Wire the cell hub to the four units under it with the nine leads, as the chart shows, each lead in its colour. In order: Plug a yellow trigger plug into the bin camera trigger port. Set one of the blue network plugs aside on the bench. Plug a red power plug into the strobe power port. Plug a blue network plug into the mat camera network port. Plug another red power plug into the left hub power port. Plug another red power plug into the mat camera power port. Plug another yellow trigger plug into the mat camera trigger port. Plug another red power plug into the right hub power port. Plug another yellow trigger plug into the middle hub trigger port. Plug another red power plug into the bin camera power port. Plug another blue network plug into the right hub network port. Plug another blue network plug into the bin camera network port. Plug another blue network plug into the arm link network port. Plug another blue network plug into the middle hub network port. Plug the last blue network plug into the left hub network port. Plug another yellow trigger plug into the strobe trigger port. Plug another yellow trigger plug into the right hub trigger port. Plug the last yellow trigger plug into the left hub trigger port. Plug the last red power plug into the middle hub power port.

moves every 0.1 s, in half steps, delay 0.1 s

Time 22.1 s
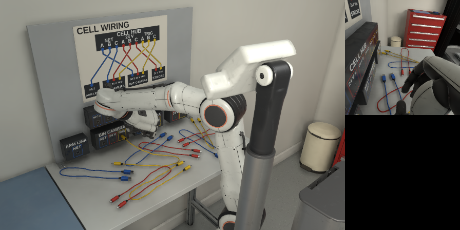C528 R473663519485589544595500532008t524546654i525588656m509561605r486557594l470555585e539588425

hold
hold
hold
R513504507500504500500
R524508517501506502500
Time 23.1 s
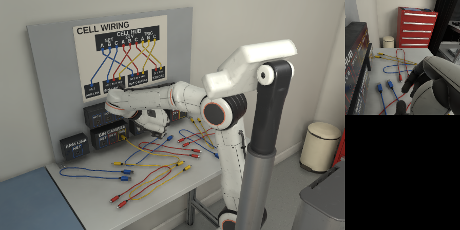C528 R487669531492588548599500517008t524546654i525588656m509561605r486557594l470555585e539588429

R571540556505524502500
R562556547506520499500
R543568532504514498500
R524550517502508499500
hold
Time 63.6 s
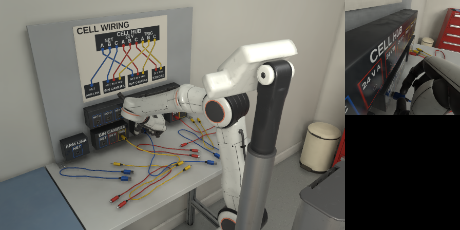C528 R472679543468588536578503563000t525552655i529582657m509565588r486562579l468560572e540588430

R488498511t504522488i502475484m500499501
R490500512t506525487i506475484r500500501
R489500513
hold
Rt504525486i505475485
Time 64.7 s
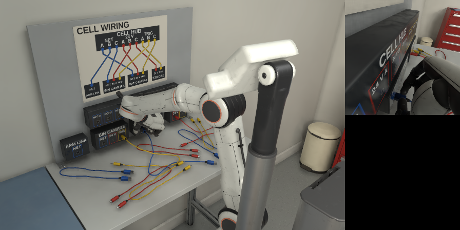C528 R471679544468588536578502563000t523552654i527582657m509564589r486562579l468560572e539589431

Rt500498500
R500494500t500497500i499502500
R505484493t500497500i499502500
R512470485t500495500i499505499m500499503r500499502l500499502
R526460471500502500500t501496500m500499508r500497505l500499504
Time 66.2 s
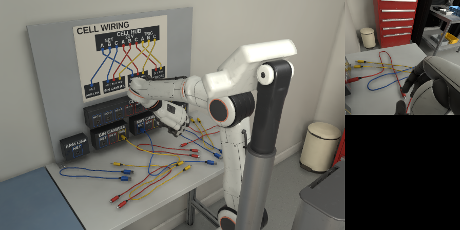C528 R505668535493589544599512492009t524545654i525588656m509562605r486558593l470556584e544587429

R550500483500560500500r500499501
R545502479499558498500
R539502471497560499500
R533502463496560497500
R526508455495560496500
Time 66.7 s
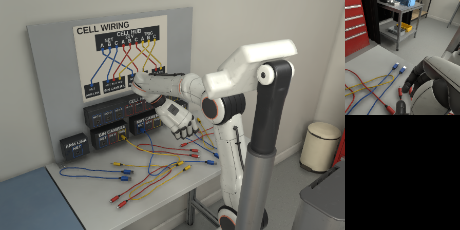C528 R518668526519590539576512436009t524545654i525588656m509562605r486557594l470555585e539591438

R519520450495560496500
R511538447493558495500
R506562454493548495500
R504576464494538496500
R503548480497520499500
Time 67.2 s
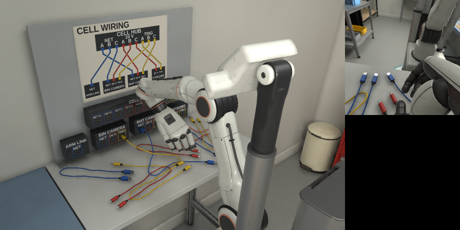C528 R522681513537590522539506408009t524545654i525588656m509562605r486557594l470555585e536595447

R503514492498506501500
hold
hold
R522516509
R540534516
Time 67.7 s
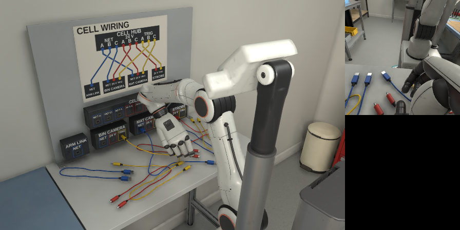C528 R523684513538590520536505407009t524545654i525588656m509562605r486557594l470555585e536595448

R532536510500502500500
R516530505
R506522499
R504516498
R502506499
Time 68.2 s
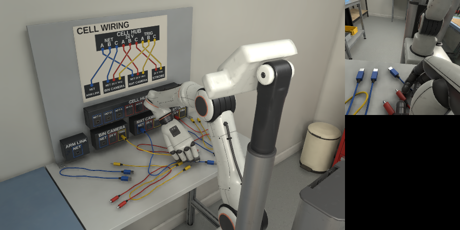C528 R528692515538590519535505407009t524545654i525588656m509562605r486557594l470555585e536596450

R500502500
hold
Ri500500501
hold
hold
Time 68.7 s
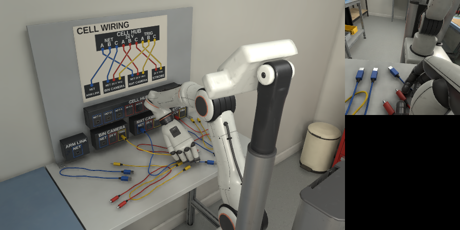C528 R528692515538591519536505407009t524545654i525588656m509562605r486557594l470555585e536596450

hold
R504498498
R506496499r499500501
R506500499
R504502498
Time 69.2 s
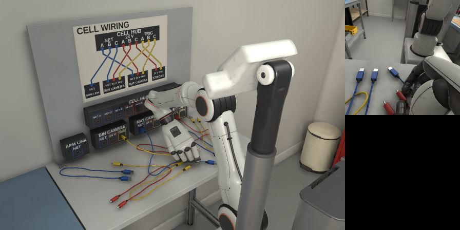C528 R529692515538590520536505407009t524545654i525588657m509562605r486557594l470555585e537596450

R502502499r501500500
R502502499
hold
hold
Rt500505500i500496500
hold
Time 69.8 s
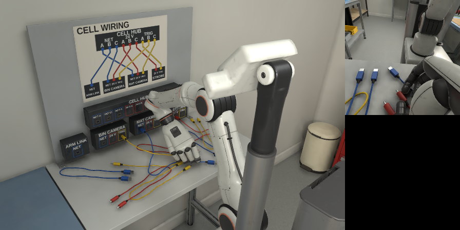C528 R529692515538590519536505407008t525546654i525587656m509562605r486557594l470555585e537596450

Ri500495500
Rt500503500i501496500
Rt500498500i501496500
Rt500500499i500499499r499500499
Rt500505498i500495498m500500497r499500496l500501497
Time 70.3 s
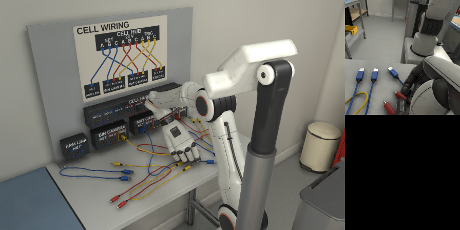C528 R529692515538590520536505407002t524549655i526582656m509562605r486557594l470555585e537596450

Rt501509497i501493497m500499495l501501496
R502496499t501509497r500500496
R502488499t501505498i501496498m500500495r500500496l501501496
R502478499t501502499i500498499m500500495r500500496
R500470500r500501496l501501497
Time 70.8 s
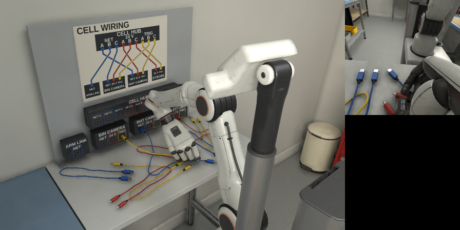C528 R529690515538590520536505407000t524552654i526580656m509562598r486557588l470557579e537595449

R499462498m500500496r500501496l500501497
R502454499500500500500t501504499i501497499m500500496r500501496l500501497
R502462499m500500496r500501496l500501497
R502482499i501496499m500501497r500501497l500501497
Rt501505498i501495498m500501497r500501497
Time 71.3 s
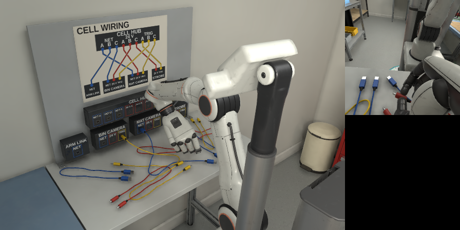C528 R529681515537591520536506407000t525552654i526580656m509562592r486558582l469558575e539594447

Rt500502499i500497498m500502498r500502498l500501498
hold
R492482506501488502500t501505498i501495497m500501501r499502500l501500501
R479452520502466508500t501509496i501491496
R467438528501450511500t502511495i502490495m499500500r499501500l501500500
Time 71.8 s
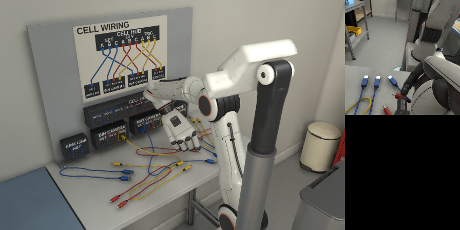C528 R526677517533591524546507412000t524552654i526580656m509564591r486561581l469559573e539593444

R464444534503444510500m500500499r500501499l500500499
R461466538504446507500t502513494i502488494
R460486541505446506500t502515493i503486492
R457496538507444505500t502517492i503484491r500500499
R451498527505444504500t503519490i504482489
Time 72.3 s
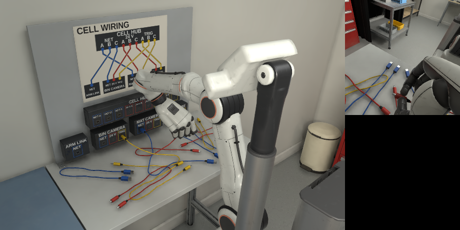C528 R515669527512592537581513442000t525553654i527579656m509564590r486561580l469559573e539591439

R445494515502444504500t503521488i503480487
R441488503501444502500m500500499
R437480496501444502500
R436468494500442500500
R438462494501444497500
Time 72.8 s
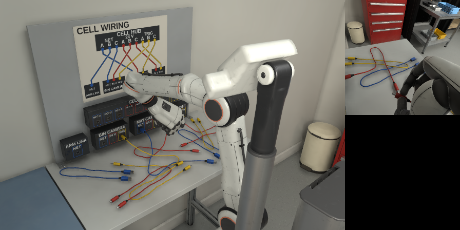C528 R496665530489592537599513497000t525553654i527579656m509564589r486561580l469559572e542588430

R436458494505444497500
R436456493507444496500
R436454490506444495500
R436454490508444494500
R435454486510446493500
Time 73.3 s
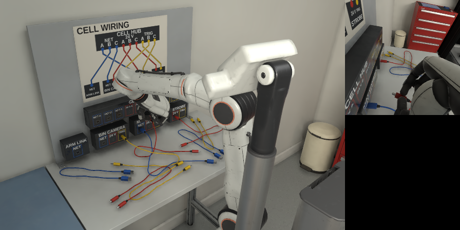C528 R478653528477592532588506548000t525554654i527579656m509564589r486561580l469559572e546586423

R438466494508454494500
R446494514505470497500
R457514526504484500500
R472520528
R487512518
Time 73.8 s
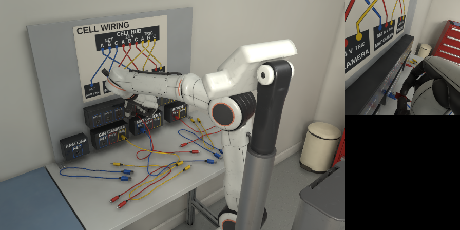C528 R464651531473592530573499568000t525554654i527579656m509564589r486561580l469559572e543587425

R497506508
hold
Rt503516492i503483490r499501499l500501499
Rt502512494i502487493m500501498r499502497l500501498
Rt502508496i502491495
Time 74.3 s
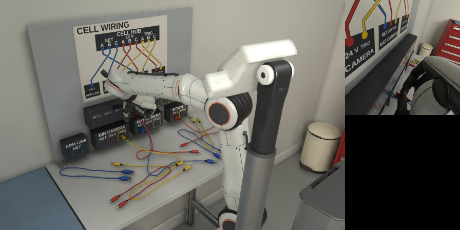C528 R463652532473591530573500568000t524554654i526579656m509564589r485561579l468560572e542587425

Rm500501499r500500499l501500500
R501498502i501491495m500500501r500499501
R497498504
R496500506
R495500507
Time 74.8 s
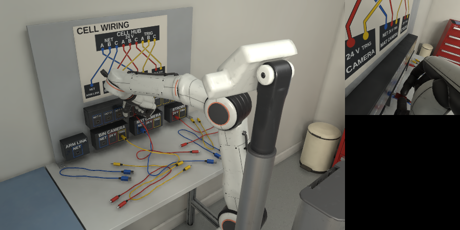C528 R462652533472591530573500568000t525553654i526579656m509565588r485561579l468560571e541587426

R496500509
R494498510
R496498509
Rt502511495i502489494m500500501l501499501
Rt503513494i503487492
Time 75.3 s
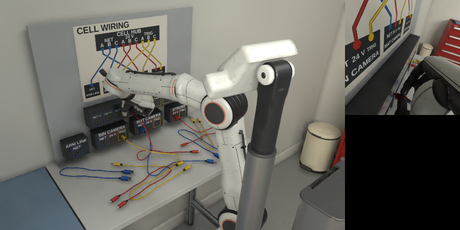C528 R461652535473591530574500568000t524553654i526580656m509565588r485561579l469560571e539588428

Rt503515493i503484491
Rt503517491i504482489
Rt503519490i504480488
Rt504520489i505479487
hold
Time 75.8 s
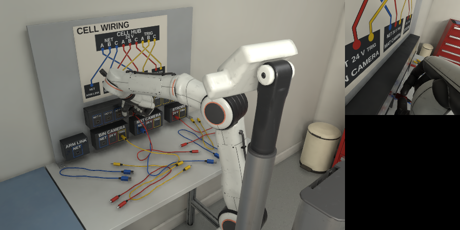C528 R461652535472591530574500568000t524554654i526580656m509565589r485561579l469559572e539588428

hold
hold
hold
hold
R496496500496506497500
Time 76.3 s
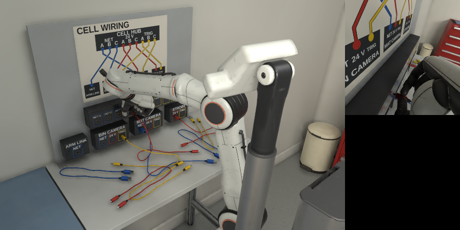C528 R461652535472591530574500568000t524554654i526580656m509565589r485561579l469559572e539588428

R493494499494512496500
R491496505495508496500
R491496509
R489496510
R489496513
